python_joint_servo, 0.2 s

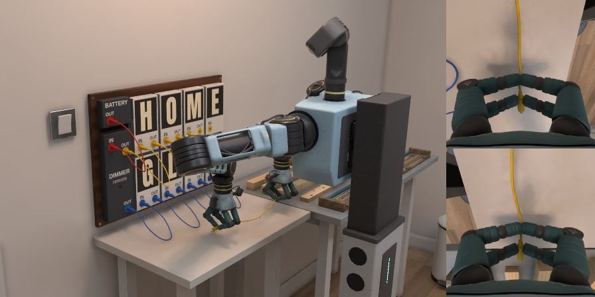R joints 96 37 -125 131 70 -63 97, 304 -111 36, 2 1 -100, 100 1 2, 0, tips 19 -4 106, 19 6 107, -19 10 106, -19 -10 106. L joints 83 67 -114 136 65 -71 68, 308 216 35, 0 1 -100, -100 9 0, 0, tips 19 4 106, 19 -6 107, -19 -10 106, -19 10 106. Torso joints 704. Base. Camera -667 1423 741, 61 -75 -27, -78 -63 1
right.servo_j([1.683, 0.651, -2.190, 2.293, 1.230, -1.092, 1.689])
right.gripper.move(0.000)
right.move_thumb(0.019, -0.004, 0.106)
right.move_index(0.019, 0.006, 0.107)
right.move_middle(-0.019, 0.010, 0.106)
right.move_ring(-0.019, -0.010, 0.106)
left.servo_j([1.453, 1.170, -1.994, 2.365, 1.137, -1.248, 1.187])
left.gripper.move(0.000)
left.move_thumb(0.019, 0.004, 0.106)
left.move_index(0.019, -0.006, 0.107)
left.move_middle(-0.019, -0.010, 0.106)
left.move_ring(-0.019, 0.010, 0.106)
torso.move(0.704)
base.move(0.000, 0.000, 0.000)

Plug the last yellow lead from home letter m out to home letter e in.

right.servo_j([1.799, 0.745, -2.198, 2.352, 1.272, -1.062, 1.457])
right.move_thumb(0.018, 0.008, 0.095)
right.move_index(0.019, -0.013, 0.086)
right.move_middle(-0.019, -0.009, 0.088)
right.move_ring(-0.019, 0.009, 0.088)
left.servo_j([1.538, 1.057, -1.950, 2.360, 1.258, -1.304, 1.087])
left.move_thumb(0.019, -0.008, 0.094)
left.move_index(0.019, 0.013, 0.087)
left.move_middle(-0.019, 0.009, 0.088)
left.move_ring(-0.019, -0.009, 0.088)
